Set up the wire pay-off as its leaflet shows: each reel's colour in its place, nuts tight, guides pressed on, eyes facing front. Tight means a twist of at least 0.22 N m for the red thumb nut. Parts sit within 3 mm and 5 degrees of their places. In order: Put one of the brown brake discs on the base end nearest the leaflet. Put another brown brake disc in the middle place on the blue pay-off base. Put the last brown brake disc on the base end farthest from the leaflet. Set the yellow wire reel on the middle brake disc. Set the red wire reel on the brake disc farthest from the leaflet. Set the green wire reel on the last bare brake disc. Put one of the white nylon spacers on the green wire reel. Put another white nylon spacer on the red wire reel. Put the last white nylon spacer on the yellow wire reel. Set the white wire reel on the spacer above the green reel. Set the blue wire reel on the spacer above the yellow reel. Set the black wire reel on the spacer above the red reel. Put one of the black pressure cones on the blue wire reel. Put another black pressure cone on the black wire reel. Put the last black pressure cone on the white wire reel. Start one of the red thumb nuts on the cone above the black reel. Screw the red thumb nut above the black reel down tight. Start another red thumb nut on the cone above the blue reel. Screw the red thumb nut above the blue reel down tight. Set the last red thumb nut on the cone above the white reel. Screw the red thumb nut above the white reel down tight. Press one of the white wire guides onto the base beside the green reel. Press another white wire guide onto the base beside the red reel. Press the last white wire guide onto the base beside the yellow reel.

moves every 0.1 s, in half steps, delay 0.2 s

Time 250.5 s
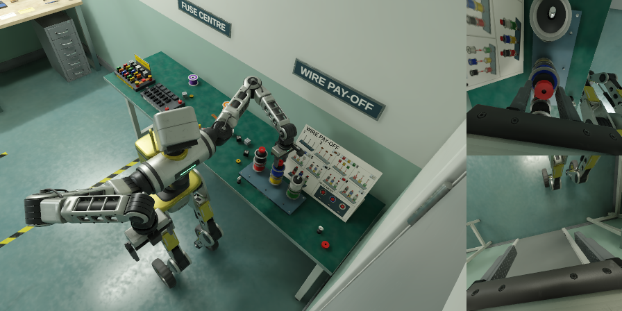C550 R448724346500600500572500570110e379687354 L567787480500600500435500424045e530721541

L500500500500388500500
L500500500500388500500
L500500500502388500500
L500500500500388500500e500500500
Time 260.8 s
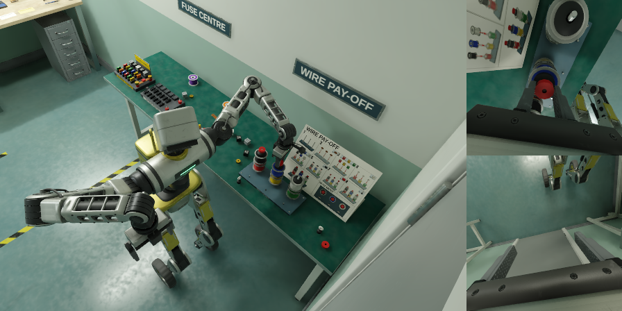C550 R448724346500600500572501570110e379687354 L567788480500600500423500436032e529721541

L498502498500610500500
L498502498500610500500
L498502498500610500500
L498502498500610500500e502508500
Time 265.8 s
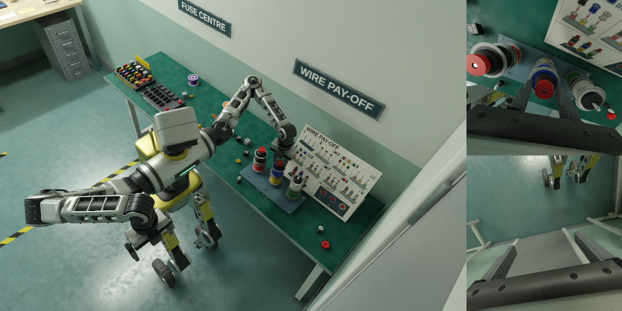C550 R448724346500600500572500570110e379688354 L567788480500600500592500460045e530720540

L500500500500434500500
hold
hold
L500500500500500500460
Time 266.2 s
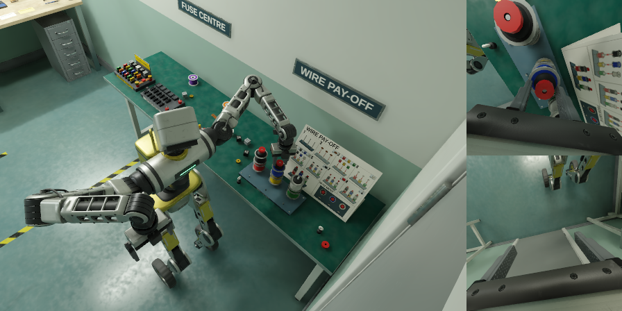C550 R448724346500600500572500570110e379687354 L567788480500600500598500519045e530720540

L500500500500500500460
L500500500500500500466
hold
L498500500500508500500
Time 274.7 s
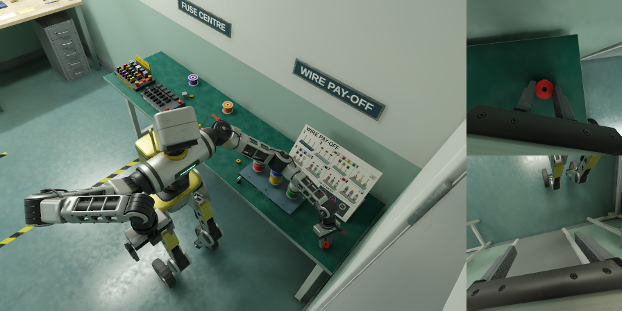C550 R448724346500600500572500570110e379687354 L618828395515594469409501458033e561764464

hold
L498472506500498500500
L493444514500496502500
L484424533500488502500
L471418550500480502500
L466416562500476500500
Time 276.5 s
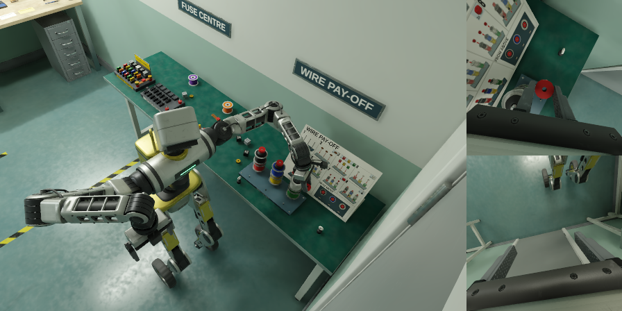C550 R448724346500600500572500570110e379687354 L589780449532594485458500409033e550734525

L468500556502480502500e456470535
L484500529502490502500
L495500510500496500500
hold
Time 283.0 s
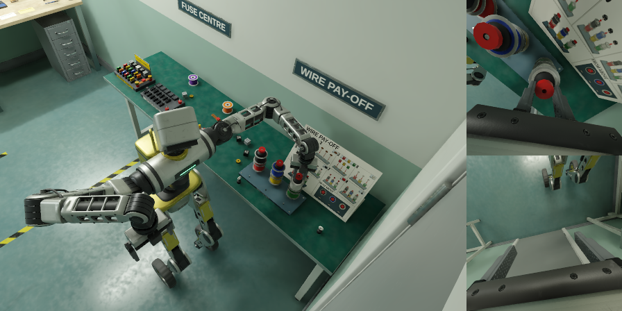C550 R448724346500600500572500570110e379687354 L587787459500600499593500464032e552737523

L502500500500612498500
L502500500500612498500
L502500500500612498500
L502500500500614498500
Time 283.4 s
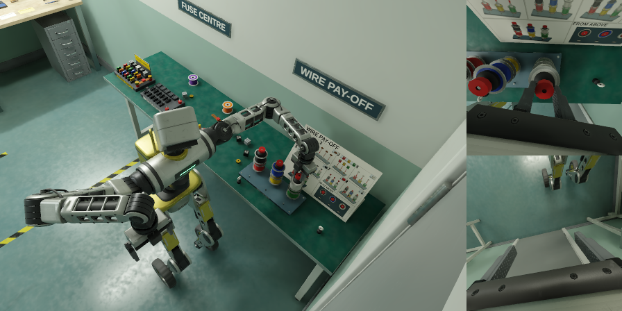C550 R448724346500600500572500570110e379687354 L587787460499600499527500404032e552737523

L502500498500614498500
L502500498500612498500
L502500498498612498500
L502500498498612498500
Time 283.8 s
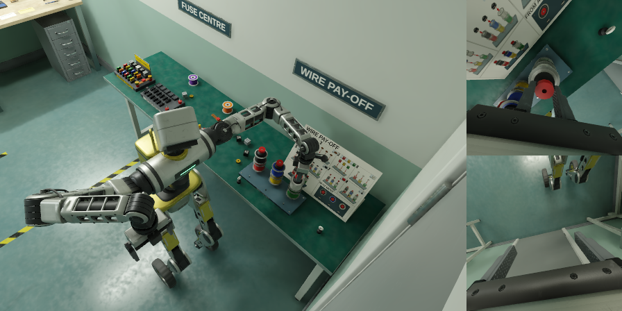C550 R448724346500600500572500570110e379687354 L587787460499600500456500410032e552737522

L502500498498612498500
L500500498498614498500
L500500496498614498500
L500500496498612500500
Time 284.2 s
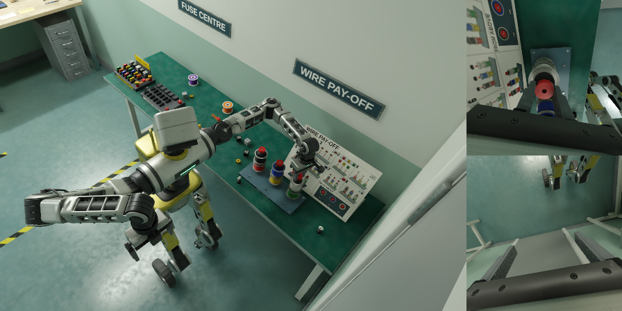C550 R448724346500600500572500570110e379687354 L587787460500600500404500471032e552737523

L500500496498612500500
L500500498498614500500
L498500498498614500500
L498500498498612500500
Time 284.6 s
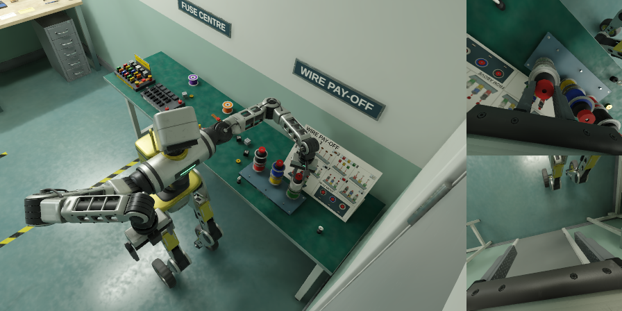C550 R448724346500600500572500570110e379687354 L588787460500600500414500551032e552738522

L498500498498612500500
L498500498498612500500
L498500498498612500500
L498500498498614500500
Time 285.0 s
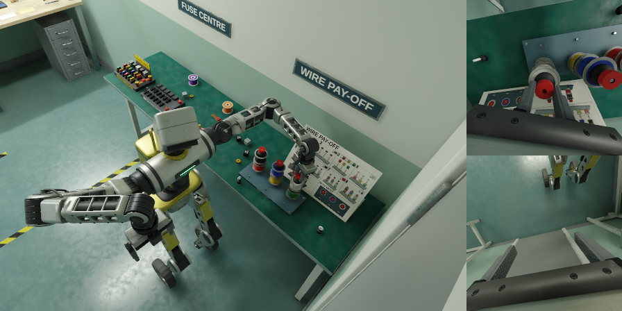C550 R448724346500600500572500570110e379687354 L588787460500600500480500598032e553738522

L498500498498614500500
L498500500498606500500
L498500500500578500500
L498500500500544500513
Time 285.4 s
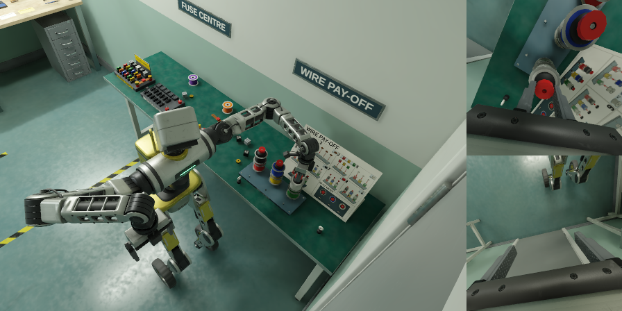C550 R448724346500600500572500570110e379687354 L588787460500600500559500581032e552738523

L498500500500520502500
L500498500
hold
hold
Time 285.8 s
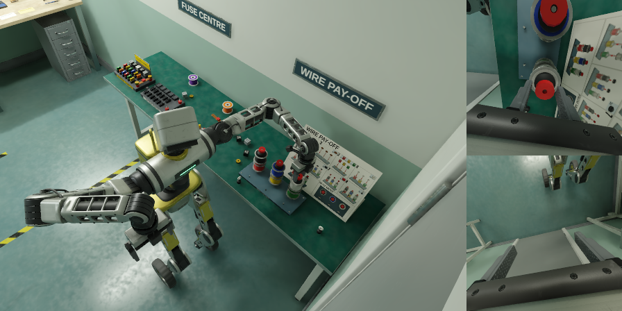C550 R448724346500600500572500570110e379687354 L587787460500600500580500560045e553738522

hold
L500500500500456498500
L500500500500414498500
L500500502500396500500
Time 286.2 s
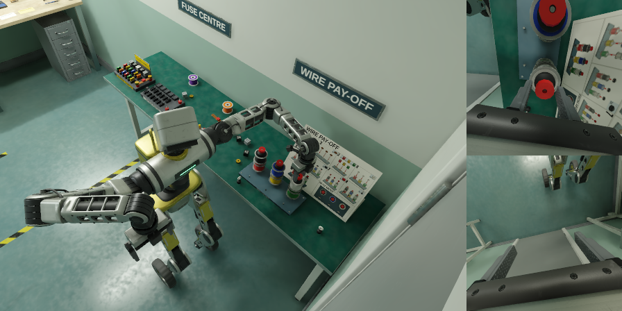C550 R448724346500600500572500570110e379687354 L587787459500600500572500569045e553738522

L500500502498394500500
L500500500500394500500
L500500500500396500500
L500500500500396500500
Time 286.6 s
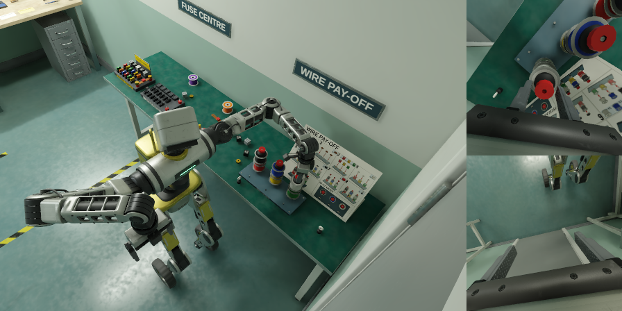C550 R448724346500600500572500570110e379687354 L587787460501600500504500600045e552738523

L500500500498396500500
L500500500498396500500
L500500500500394500500
L500500500500394500500
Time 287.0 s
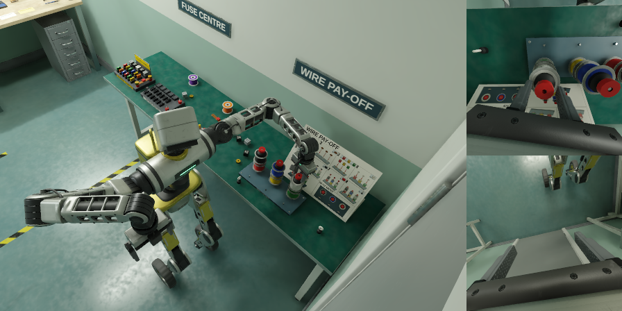C550 R448724346500600500572500570110e379687354 L587787460501600500433501574045e552738523

L500500500498396500500
L500500500498396500500
L500500500500396502500
L500502500500396502500
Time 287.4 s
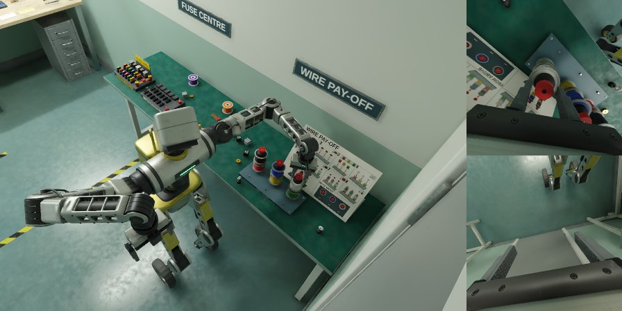C550 R448724346500600500572500570110e379687354 L587787460501600500400501506045e552738523

L500502500500394500500
L500500500500394500500
L500500500500396500500
L500500500500396500500
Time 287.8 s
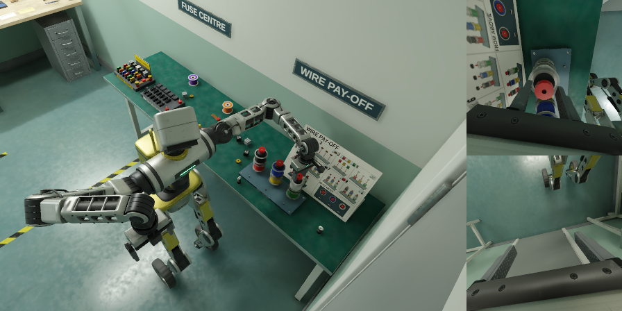C550 R448724346500600500572500570110e379687354 L588787460500600500425500434045e552738523

L500500500500396500500
L500500500498396500500
L500500500498394500500
L500500500500394500500
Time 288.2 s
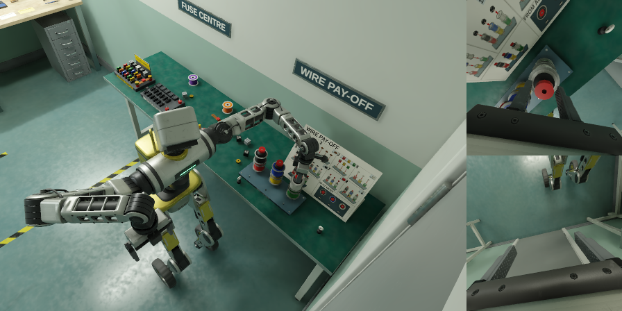C550 R448724346500600500572500570110e379687354 L588787460500600500492500400045e552738523

L500500500500396500500
L500500500500396500500
L500500502500396500500
L498500500500396502500
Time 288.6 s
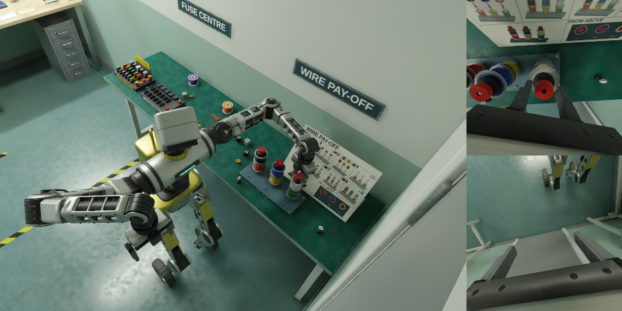C550 R448724346500600500572500570110e379687354 L588787460501600500564499423045e552738523

L500500500500394502500
L500500500500394500500
L500500500500402500500
L500500500498438500500
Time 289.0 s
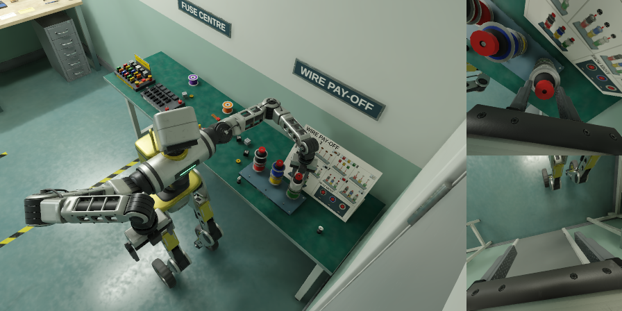C550 R448724346500600500572500570110e379687354 L587787460500600500600500499045e552738523

hold
hold
L500500500502500500460
L500500500502500500460
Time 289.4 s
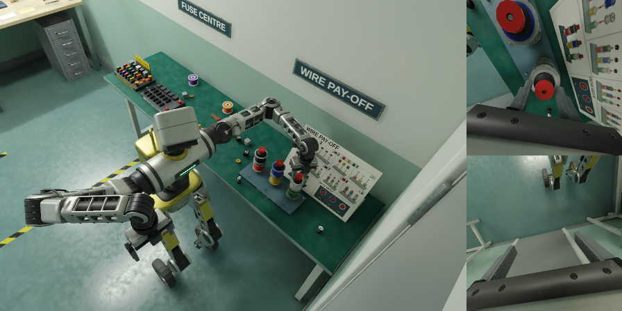C550 R448724346500600500572500570110e379687354 L587787460500600499598500517045e552738523

L500500500500500500460
hold
L500500500500508500500
L500500500500546500500
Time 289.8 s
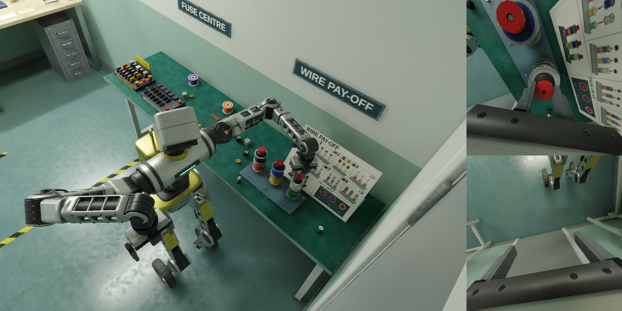C550 R448724346500600500572500570110e379687354 L587788460500600500598500518032e552738523

L500500500500586500500
L500500500500606500500
L498500500500608500500
L498500500500608500500
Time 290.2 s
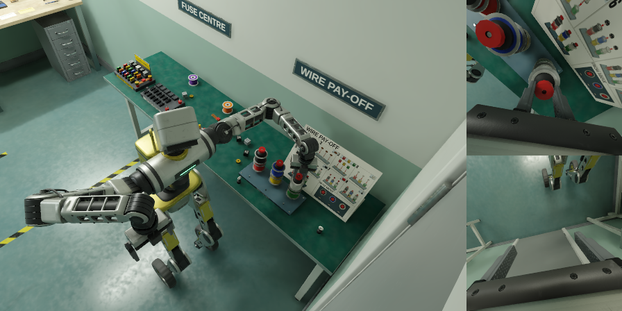C550 R448724346500600500572500570110e379687354 L588788460500600500594500466032e552738523

L498500500500610500500
L498500500500610500500
L498500500500610500500
L498500500500610498500
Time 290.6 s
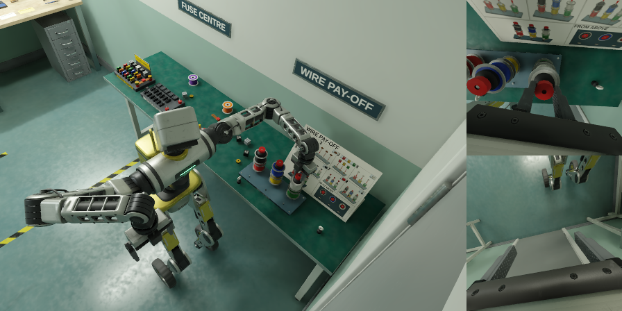C550 R448724346500600500572500570110e379687354 L588788460500600500531500405032e552738523

L498500500500610498500
L498500500500610500500
L498500500502610500500
L498500502502610500500
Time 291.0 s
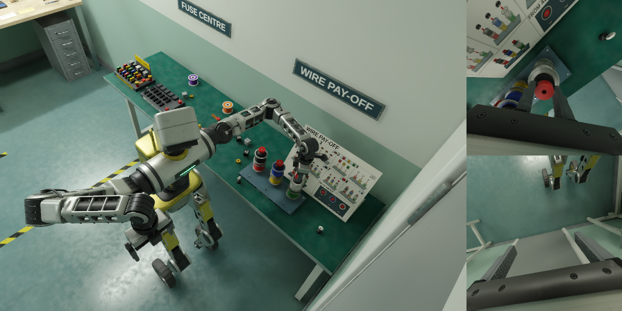C550 R448724346500600500572500570110e379687354 L588788460500600500453500412032e552738523

L498500502500610500500
L498500502500610498500
L498500502502610498500
L498500502502610498500
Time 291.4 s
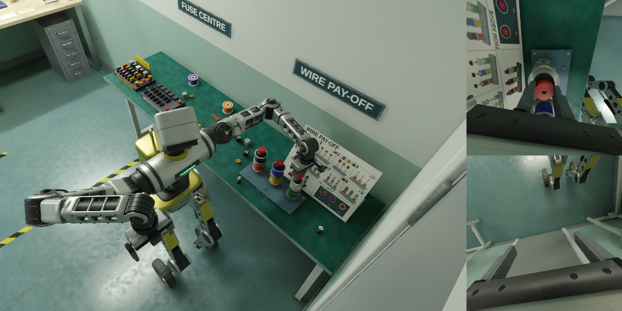C550 R448724346500600500572500570110e379687354 L588788460500600499407500464032e552738523

L500500502502608498500
L500500502502608498500
L500500502502610498500
L500500502500610498500
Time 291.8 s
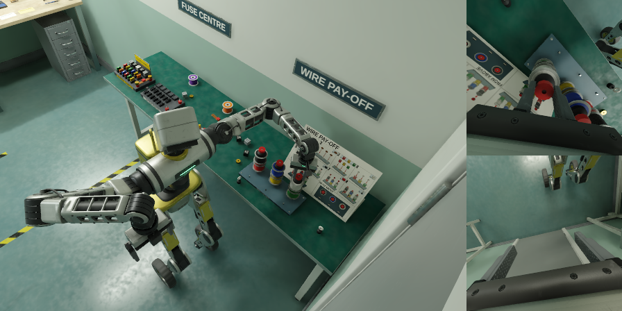C550 R448724346500600500572500570110e379687354 L587788460500600499409500542032e552738523

L500500502500610498500
L500500502500610498500
L500500502500610498500
L500500500500610498500
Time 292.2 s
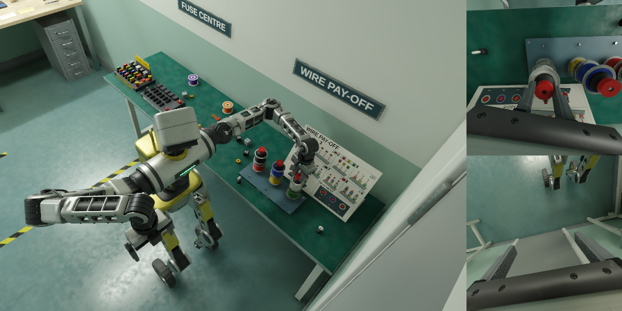C550 R448724346500600500572500570110e379687354 L587788460500600500468500595032e552738523

L500500500500610498500
L500500500500608498500
L500500500500604498500
L500500500500576500500
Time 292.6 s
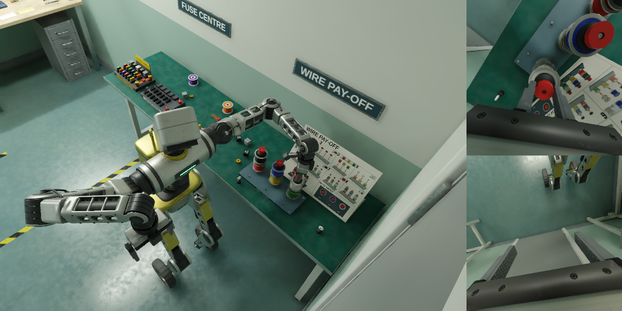C550 R448724346500600500572500570110e379687354 L587788460500600500546500589032e552738523

L500500500500544500513
L500498500500520498500
hold
L500498500500500500500
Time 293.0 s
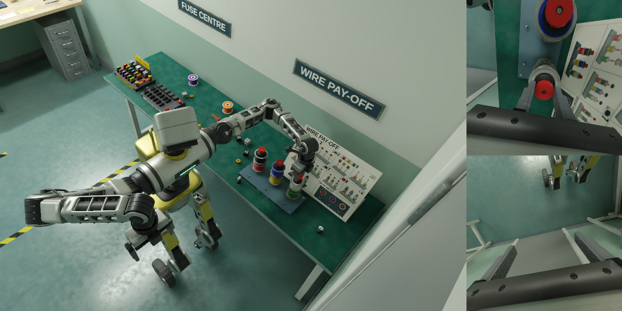C550 R448724346500600500572500570110e379687354 L587788460501600500577500564045e552738523

hold
hold
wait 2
L500500500500454500500
L500500500500408502500
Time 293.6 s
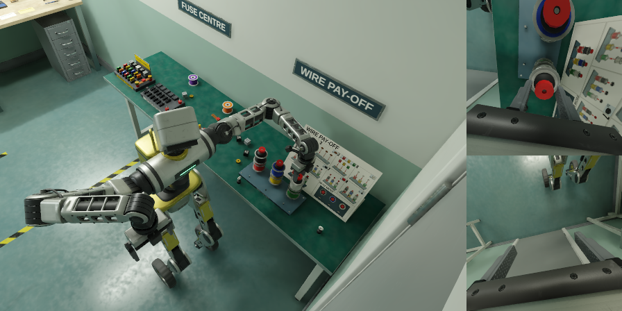C550 R448724346500600500572500570110e379687354 L587787460501600500575500567045e552738523

L500500500500390502500
L500500500500388500500
L500502500500388500500
L500500500500388500500
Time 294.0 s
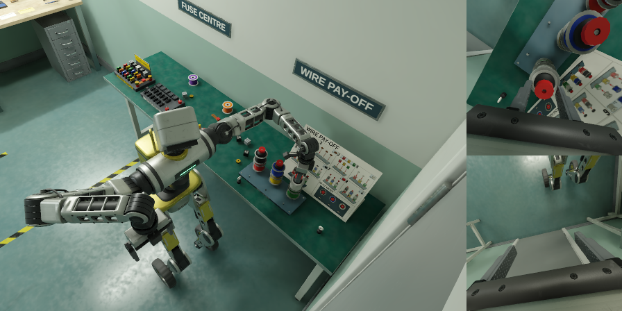C550 R448724346500600500572500570110e379687354 L587787460500600500514500599045e552739523

L500500500500388500500
L500500500500388500500
L500500500500388500500
L500500500500388500500
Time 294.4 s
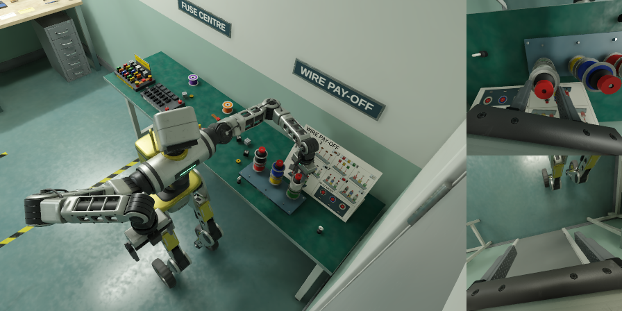C550 R448724346500600500572500570110e379687354 L587787460500600500436500577045e552739523

L500500500500388500500
L500500500500388500500
L500500500500388500500
L500500500500388500500
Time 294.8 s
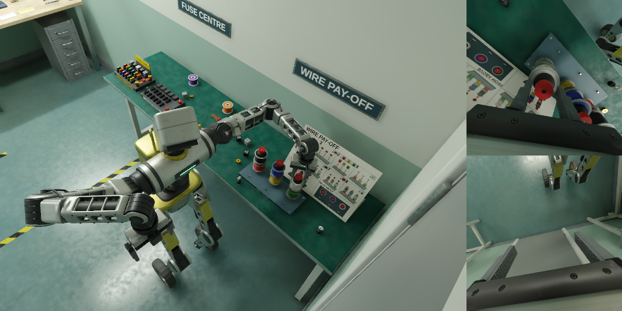C550 R448724346500600500572500570110e379687354 L587787460500600500400500505045e552739522

L500500500500390500500
L500500500500390500500
L500502500500388500500
L500502500500388500500
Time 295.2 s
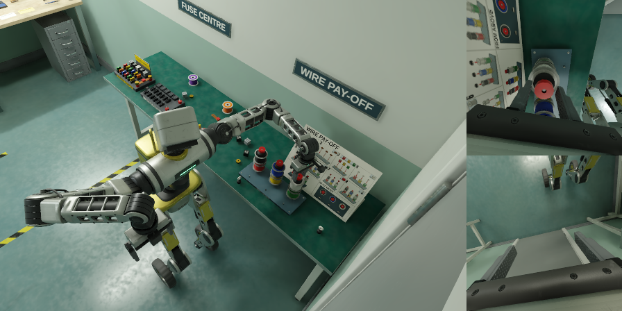C550 R448724346500600500572500570110e379687354 L587788460500600500436500423045e552739522

L500500500500388500500
L500500500500388500500
L500500500500388500500
L500500500500388500500
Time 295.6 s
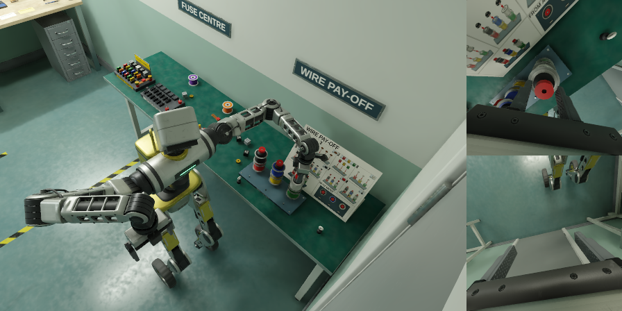C550 R448724346500600500572500570110e379687354 L587788460500600500513500401045e552739522

L500500500500388500500
L500500500500388500500
L500500500500388500500
L500500500500388500500
